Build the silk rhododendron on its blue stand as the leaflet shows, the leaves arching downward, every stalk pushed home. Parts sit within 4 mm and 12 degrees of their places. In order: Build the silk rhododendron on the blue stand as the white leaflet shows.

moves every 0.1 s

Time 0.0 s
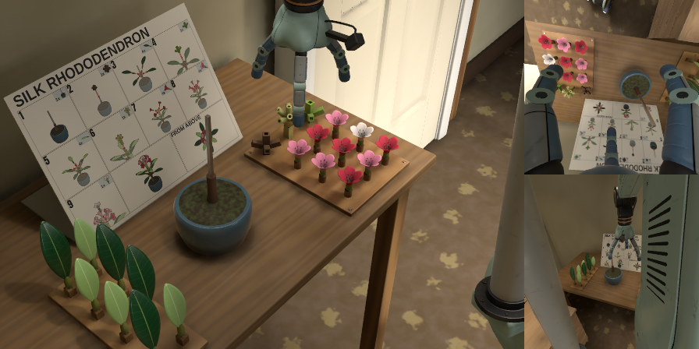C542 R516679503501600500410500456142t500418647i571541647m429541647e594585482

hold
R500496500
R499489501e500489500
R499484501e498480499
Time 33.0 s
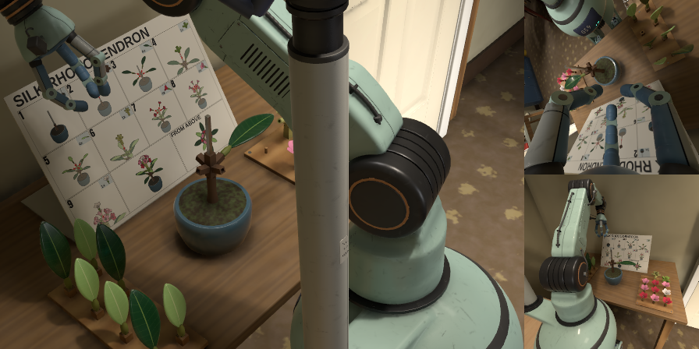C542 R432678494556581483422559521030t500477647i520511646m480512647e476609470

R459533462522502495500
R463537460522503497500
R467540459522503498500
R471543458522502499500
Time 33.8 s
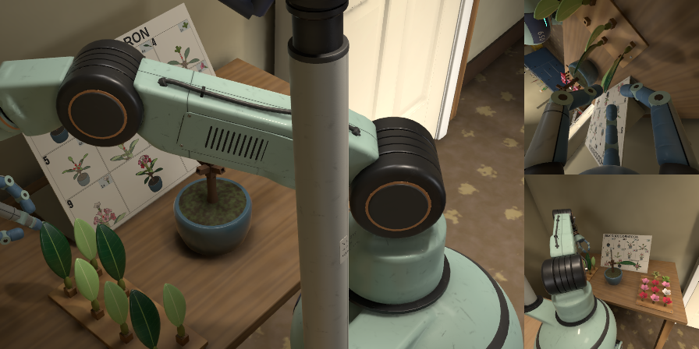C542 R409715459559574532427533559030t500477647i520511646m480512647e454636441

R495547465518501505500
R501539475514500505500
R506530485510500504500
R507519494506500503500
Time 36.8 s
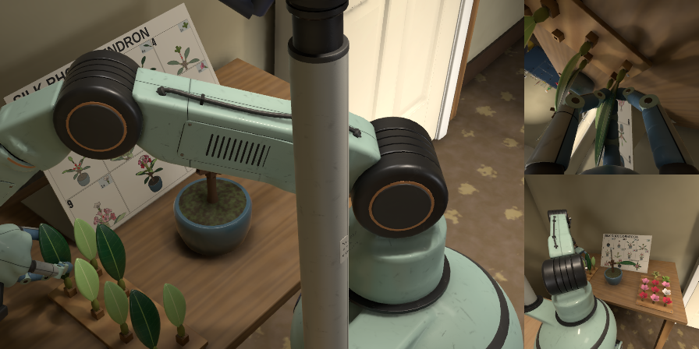C542 R420734459555570545426516565005t500490647i509506647m492506646e454636435

Rt500525485i475484479m527483478
Rt500526483i477484480m525482477
Rm524481478
Ri476484479m523481479
hold
Rt500524484
R500499500
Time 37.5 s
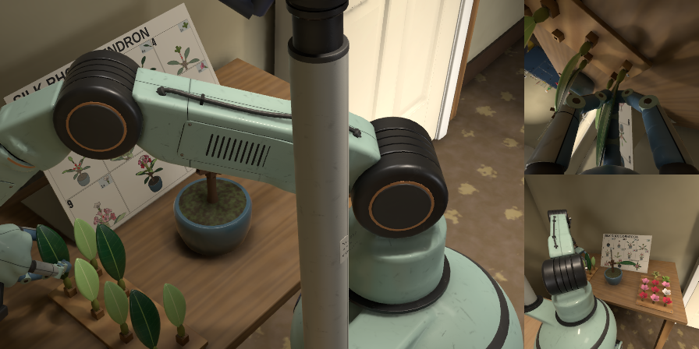C542 R420734459555570545426516565000t500492646i506506644m496505645e454636435

R499493501
R499486501
R499480502500498499500m522480479
R501475502500494498500
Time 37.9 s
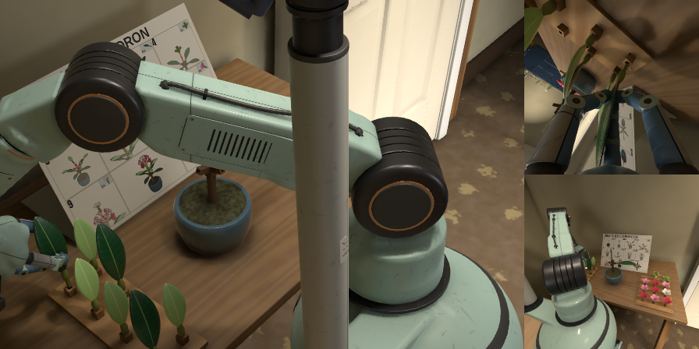C542 R419729459555570546425516564000t500492646i506506644m496505645e455633435

R506469504500484496500
R512465506500475493500
R519466507501470489500
R525470510501468485500
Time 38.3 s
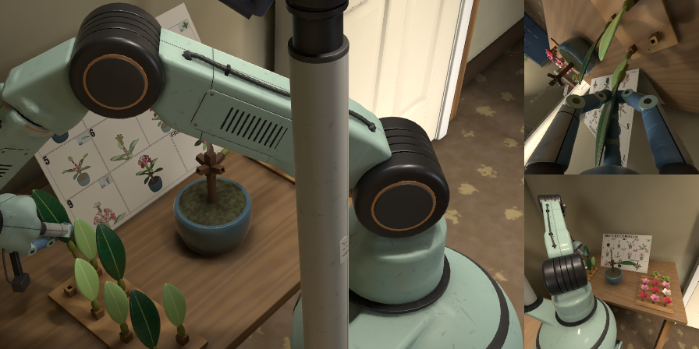C542 R424715463543565562410525537000t500492646i506506644m495505645e462617432

R533475514501470480500t501524483m521479479
R539480518503473477500
R543486519505475474500
R544491517506476471500
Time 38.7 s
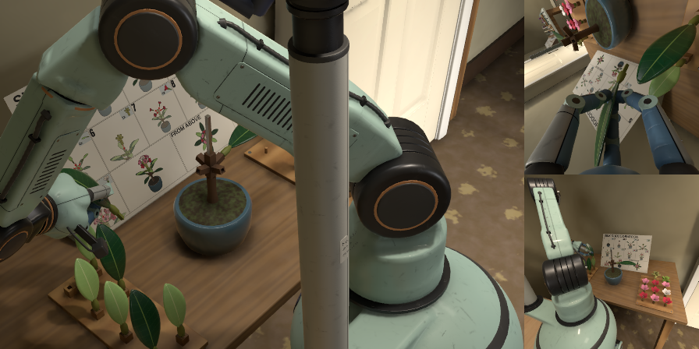C542 R440705470532550580416554500000t500492646i506505644m495505645e472604431

R540495512507476469500
R534498506509475468500
R527501500510474469500
R521504497509473471500t501525483m520478479
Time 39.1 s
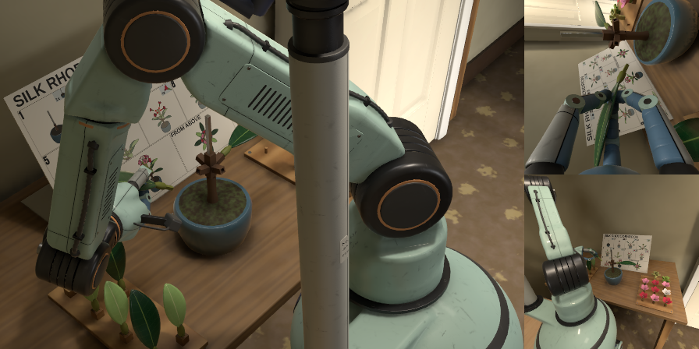C542 R454703474516528595452586482000t500492646i506505644m495505645e472604426

R518506498507475476500
R516508502506481482500
R513507505503489489500
R508505506
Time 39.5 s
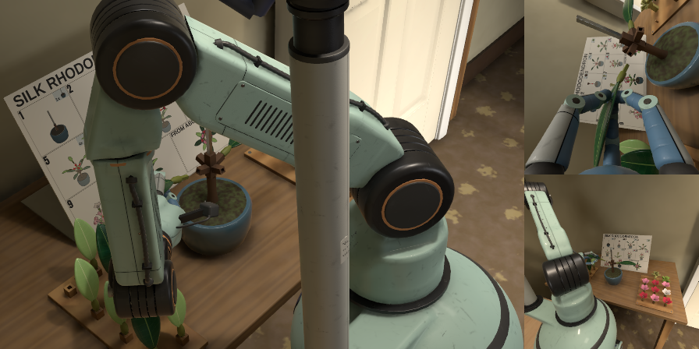C542 R461706475494518598484597481000t500492646i506505644m495505645e470608421

R504502504t501525483m520478480
Rt501525483
Rt501525483
Rt501525483
Rt502525483m519478480
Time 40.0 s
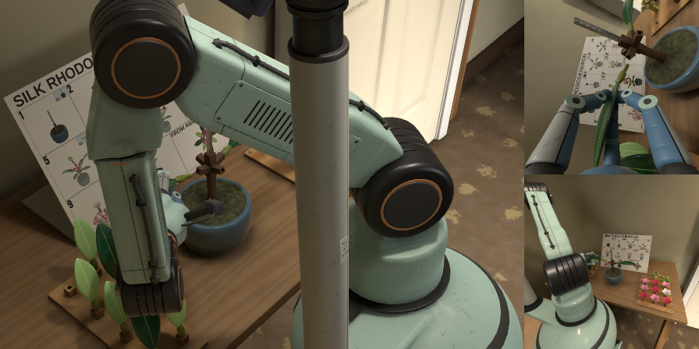C542 R462706476493519598485597481000t500492646i506505644m495505645e470608422

Rt502525482
Rt502525483
Rt502525483
Rt502525483
Rt502525483m519477481
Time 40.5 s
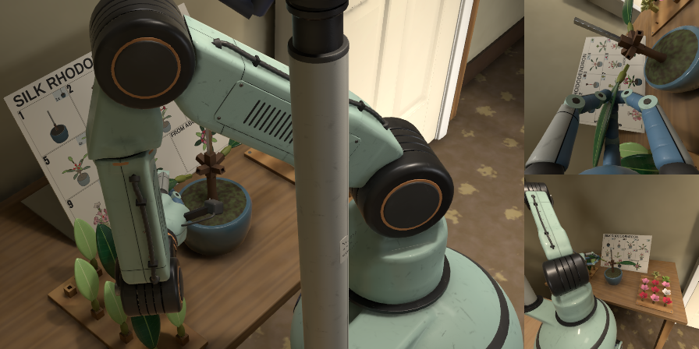C542 R462706476494519598485597481000t500492646i505505644m495504645e470608422

R501501501501500500500t502525483
R502501503502501499500t502526483
R503502505503503498500t502526482
R503502506504504498500t502526482
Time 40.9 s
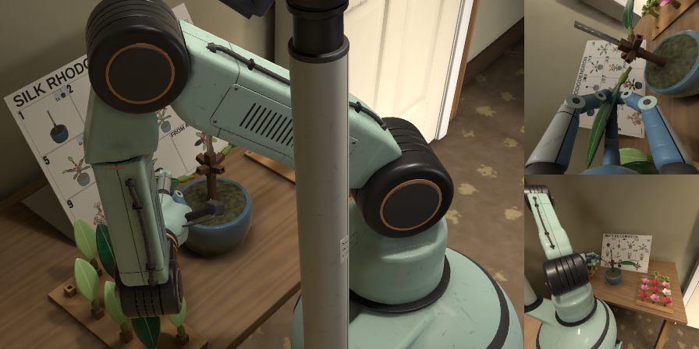C542 R463707477497515599486598484000t500492646i504506643m494503645e468610422

R503502505503503499500t502526482
R504503505t502526482i479484481
R504502505501500500500t502526482
Rt502526482m521480480
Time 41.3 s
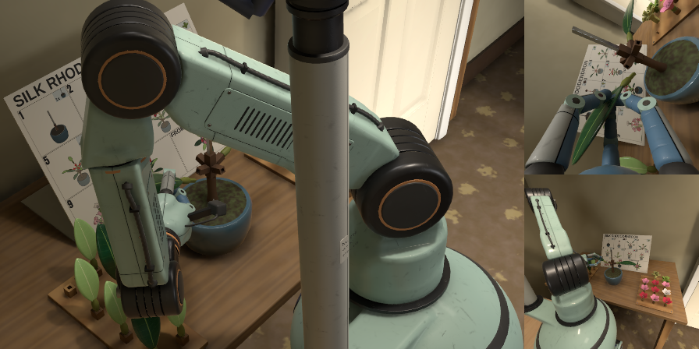C542 R464708479498513599486598487000t500491646i501506642m492502646e466613424

Rt502526482
R500500500t502526482i482484482
Rt502526482m522481480
Rt502526482
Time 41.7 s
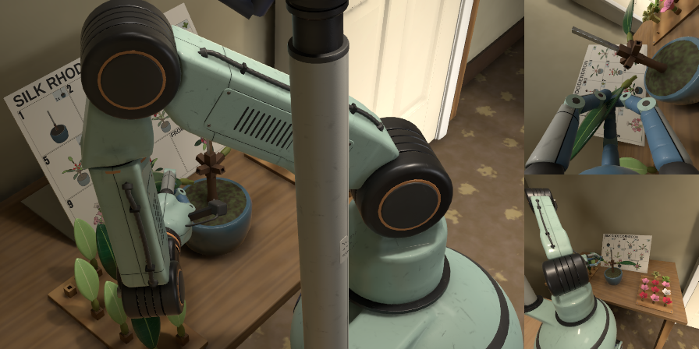C542 R464708480498513599486598487000t500491646i500506641m492501646e466613424

Rt502526482i483484483
Rt502526482m523482480
Rt502526482
Rt502526482
Rt502526482
R500500500500500501500t502526482
R498499502499501505500t502526482
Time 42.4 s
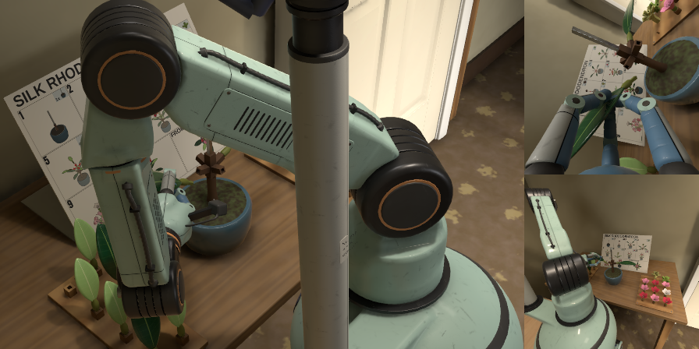C542 R464708480498513599486598487000t500491646i500506641m492501646e466613424

R496498506499503512500t502526482m524483480
R492497512498505523500t502526482
R489495517497507533500t502526482
R488494519497508537500t502526482
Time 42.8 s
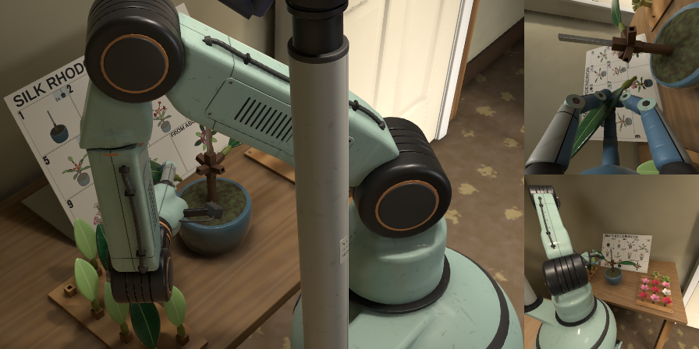C542 R461706484501516599454588486000t500491646i500506641m492501646e467610429

R488493521498509539500t502526482
R489492522499510541500t502526482m524484480
R490492523500510541500t502526482
R491493524501510540500t502526482
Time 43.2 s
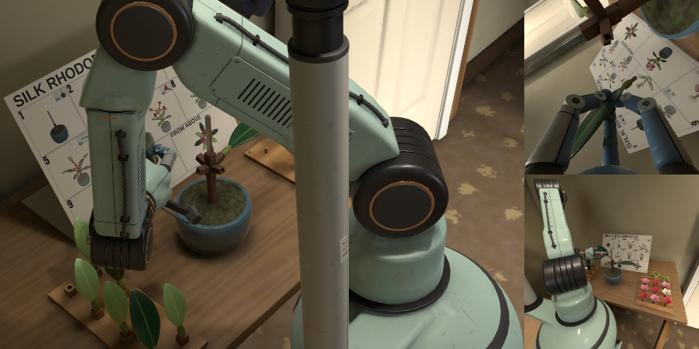C542 R456703494505519598411545495000t500492646i500506641m492502646e470606438

R492494524502510539500t502526482
R493496523503511540500t502526481
R493498523504510539500t502526481
R492500522505510539500t502526481
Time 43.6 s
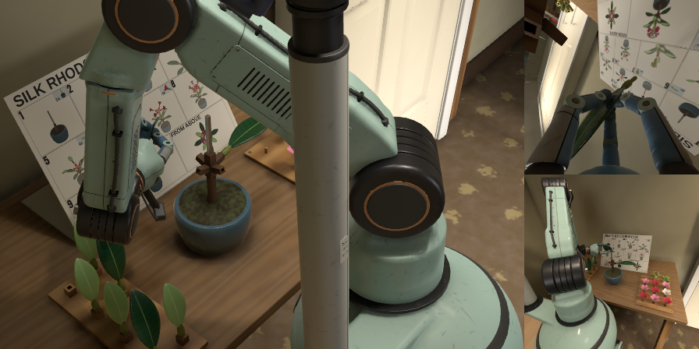C542 R453702504509520598401487511000t500492646i500506641m492502646e471606445

R491501522505510540500t502526481m525485480
R490501522505509540500t501526481
R489501522506508540500t501526481
R488501521506508540500t501526481
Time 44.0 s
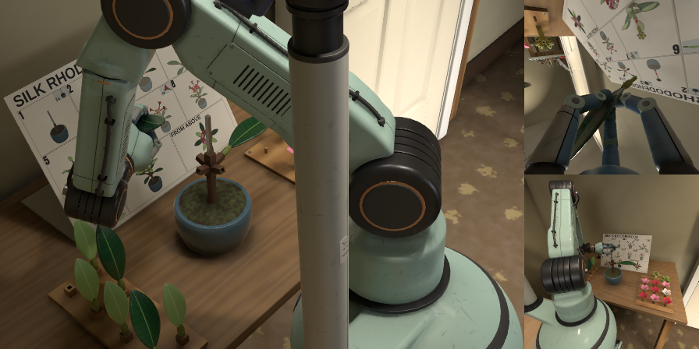C542 R449702514512518598429433521000t500492646i500506641m492502646e470608451

R488501521506508539500t501526481
R489501520506508539500t501526481
R492502518506507538500t501526481
R498502511505505532500t501526481m525486480
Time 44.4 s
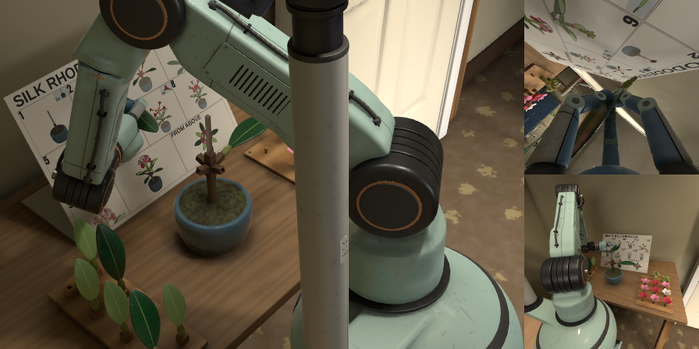C542 R444703522514517598481404519000t500492646i500506641m492502646e469612456

R503503504504504523500t501526481
R505503499502502513500t501526481
R505503497t501526481
R504502497t501526481
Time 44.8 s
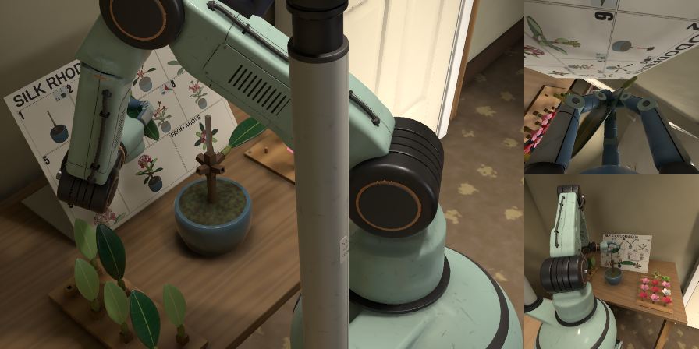C542 R446704523514517598504401516000t500492646i500507641m492502646e469612457

Rt501526481
Rt501526481m526486480
Rt501526481
Rt501526481
Rt501526481m526487480
Rt501526481
Rt501526481
Rt501526482
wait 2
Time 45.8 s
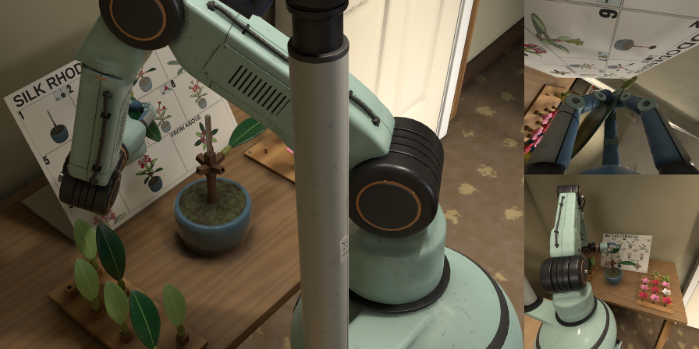C542 R446704523513517598504401516000t500492646i500507641m492502646e469612457

R501499499500500495500
R503498497498499487500
R506497494496497476500
R509496491494495467500
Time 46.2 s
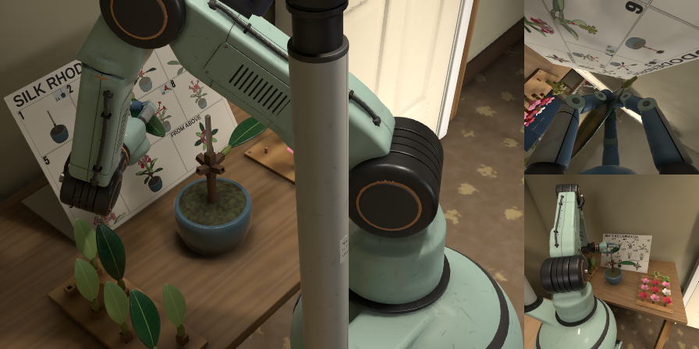C542 R447703521515517598484403519000t500492646i500507641m492502646e469611456

R510497488493494462500
R509497486493494460500t501526481m527488480
R508498485493493460500
R508499483492492459500
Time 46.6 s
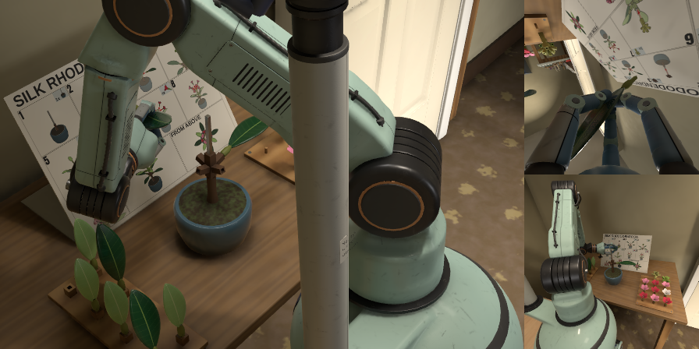C542 R452702515515518597431431523000t500492646i500507641m492502646e470608453

R508500481492492459500
R508501479493491459500
R507502478493490459500
R506503476494490459500
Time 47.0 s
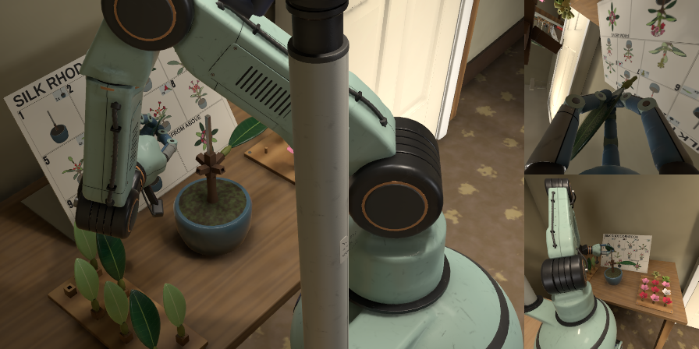C542 R455703505512520597401496513000t500492646i500507641m492502646e471606447

R506503474494489459500
R506503474495488459500
R506504474496488458500
R506504474498489458500t501526482m527489480
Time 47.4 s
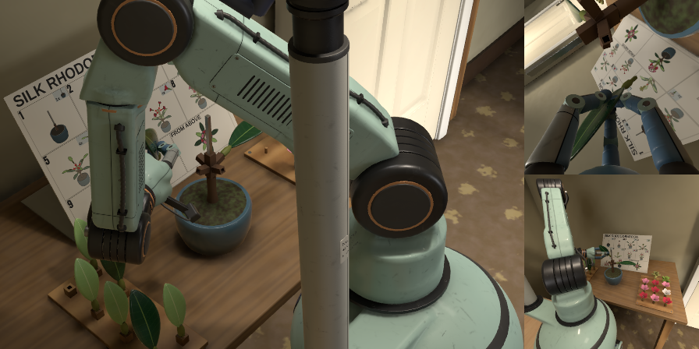C542 R458704494507520598417555495000t500492646i500507641m492502646e470606439

R505503475500489458500
R505503476501489458500
R504504478502490458500
R504503479504490458500
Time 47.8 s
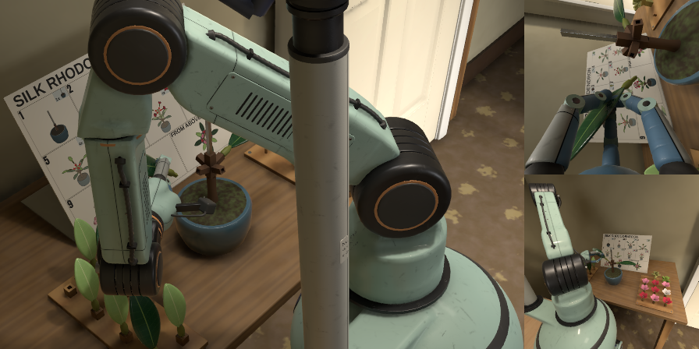C542 R460705484502514599467593487000t500492646i500507641m492502646e468609430

R503503480505491458500
R503502482507493460500
R503502486507494465500
R503502490506496472500t501526481m528490480
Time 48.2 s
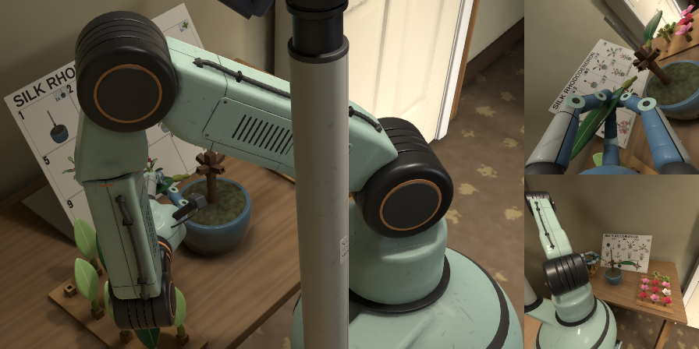C542 R461706476497505600523597496000t500492646i500507641m492502646e465615421

R504502497504498484500
R505503503502499494500
R504502504
hold
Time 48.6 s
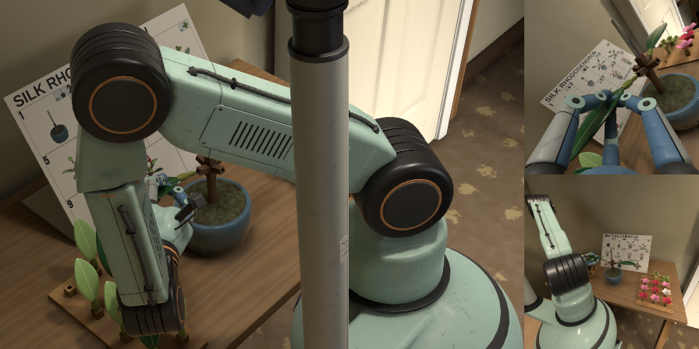C542 R463707477496502600533594499000t500492646i500507641m492503646e463618420

hold
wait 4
R502501503498500499500
R504501506497499499500
R505502507
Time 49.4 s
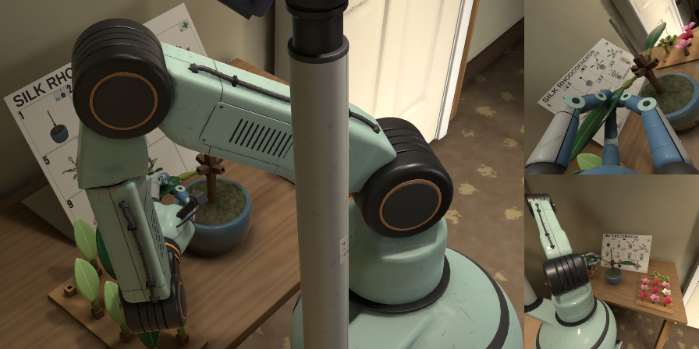C542 R463707478495505600533594497000t500492646i500507641m492503646e464617421

R505502506
Rt501526482m529491480
hold
R500500500m529485475
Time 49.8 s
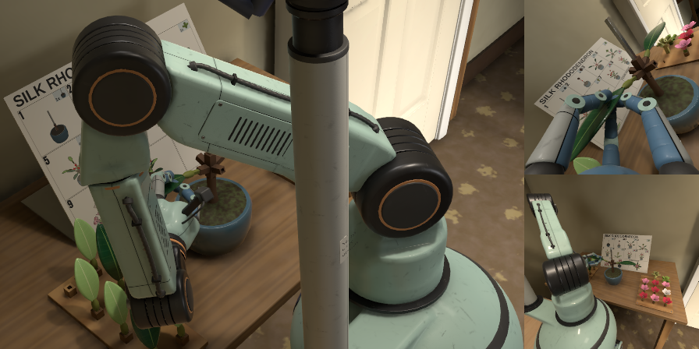C542 R465708480495505600533594497000t500492646i500507642m492503646e463617423

hold
hold
hold
hold
R502502503
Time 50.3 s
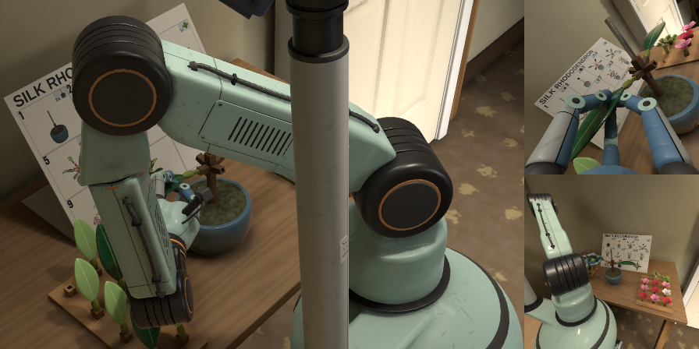C542 R465708480495505600533594497000t500492646i500507641m492503646e463617423

R505503506
R506504507
R505503506500499499500
R503502504
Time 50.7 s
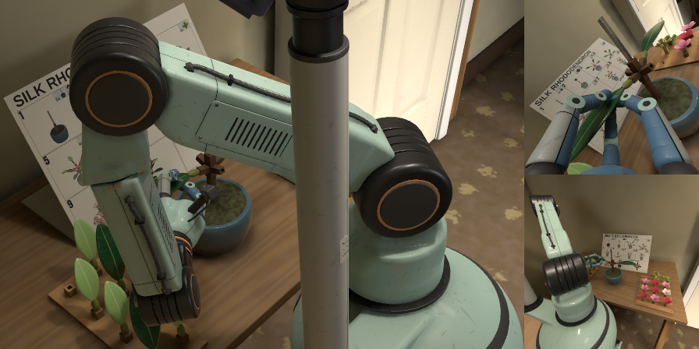C542 R466709482495505600533594497000t500492646i500507641m492503646e462619425

R500500501t500520488i486488488m523488483
R500500500t500507496i495495496m509496495
Rt500499500i501501500m499501500
Rt500497500i503501501m498502500
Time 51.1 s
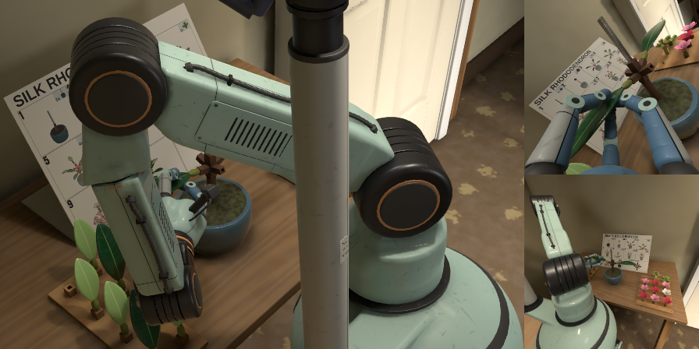C542 R467709482494505600534594497001t500491646i500508642m491503646e462619425

Rt500496499i505502500m497503499
Rt500483499i518507503m487509500
Rt500481500i518507504m487509501
Rt500487501i517504504m489508501
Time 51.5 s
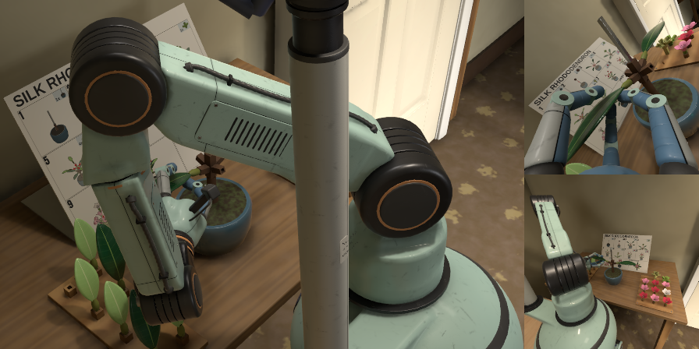C542 R467709482494505600534594497028t500475646i514514644m481510646e462619425

Rt500496500i511502502
Ri509500502
Ri504500501
Ri501499500
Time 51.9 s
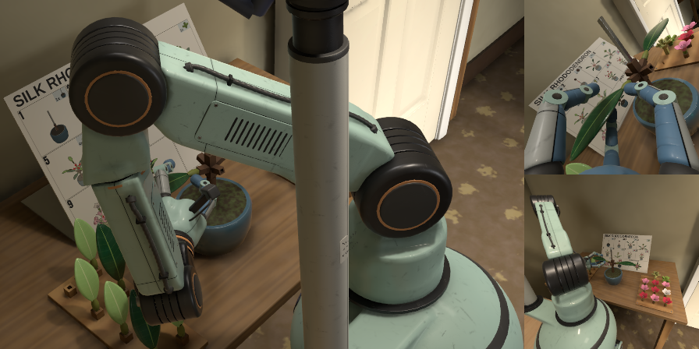C542 R467709482494505600534594497041t500471646i525515647m476514647e462619425

hold
Rt500500501
hold
R500500499
R499502493
R497503487
R496504483
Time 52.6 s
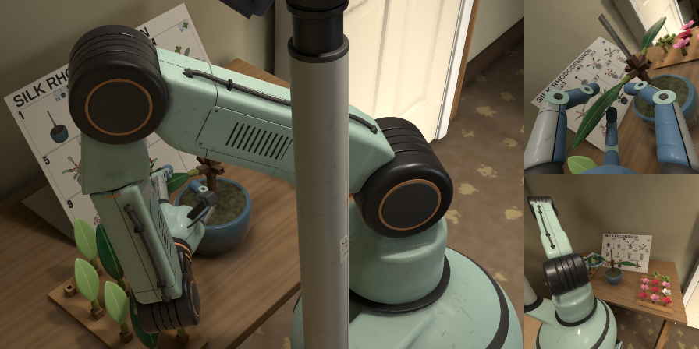C542 R466710479494505600534594497041t500471647i525514646m475514647e462620422

R497504481
R499502477
R500500474
R501499476500501501500
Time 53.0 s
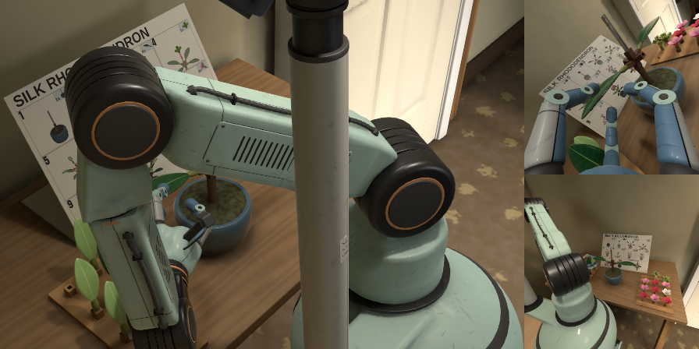C542 R466711470494505600534594497041t500471647i525514646m475514647e464621413

R500498481500502502500t500506500i496498500m505497500
R499495486500503504500
R499492489500504507500i496498500m504498500
R497488488499507511500t500503499i497498499m504498499
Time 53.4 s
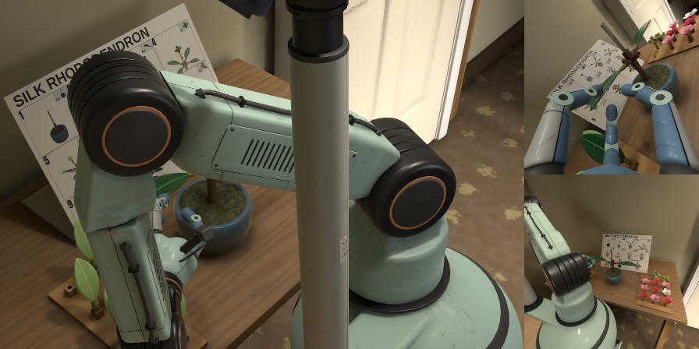C542 R465708462499505600526597496031t500477647i521512646m480512647e466619408

R495484485499510516500t500500499i498499500m501500500
R491480481499515524500t500499500
R487477478499518531500m499500500
R478482476500518534500m499500500
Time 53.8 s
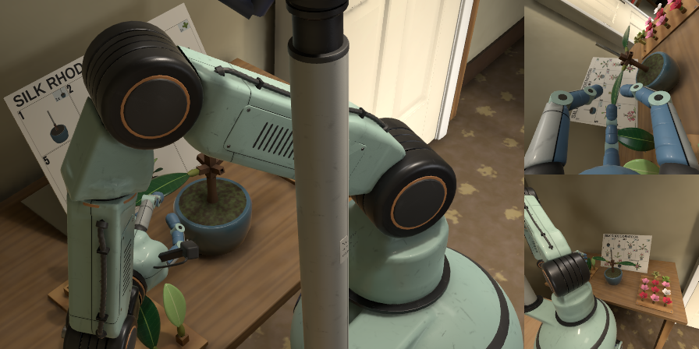C542 R462700455516509598492599492030t500477647i520511646m481511647e471611409

R470490475502516534500
R463502478504514532500
R458512481507512531500
R458522486508510528500
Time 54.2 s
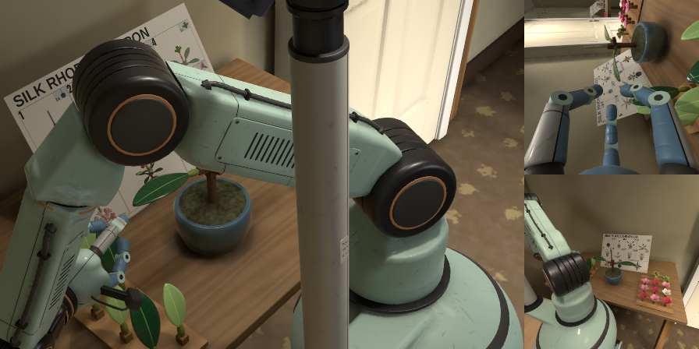C542 R445702443532516593441580506030t500477647i520511646m480511647e468616408

R459529490508511527500
R463533494508513525500
R468534498508514524500
R474536502507516524500
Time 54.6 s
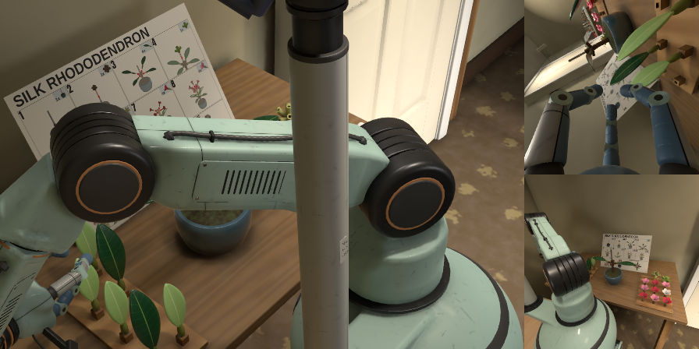C542 R432714441543519588421555526030t500477647i520511646m480511647e458636409

R480536506507518522500
R488532509506517518500
R495527512506516515500
R502519513505513511500
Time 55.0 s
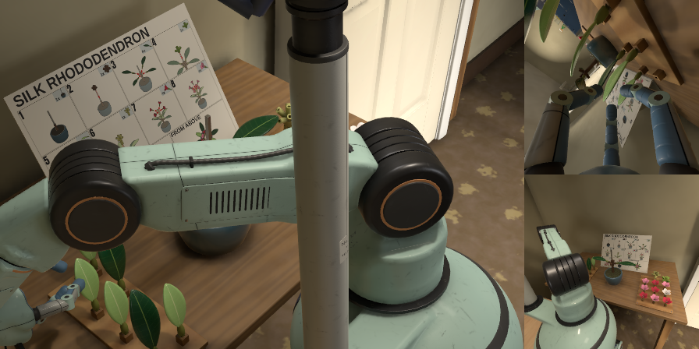C542 R427728444560526576420526554030t500477647i520511646m480511647e452654414

R506514514505510507500
R512508515504508503500
R516504515504506501500
R513500511503503500500
